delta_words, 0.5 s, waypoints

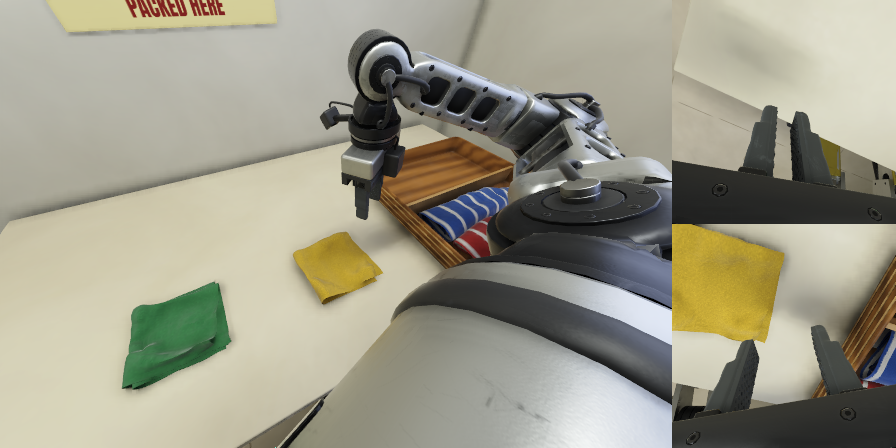R 60 266 314, 6 100 3, 49 -6 87, 46. L -427 269 -84, 0 100 -1, 75 0 66, 14. Base. Head -43 46. Camera 402, 0 72 70, 100 0 0

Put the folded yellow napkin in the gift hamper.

R left 103 down 43 near 61 tipaway 2 cw 27 tipright 1 close 3 L right 0 B500500500
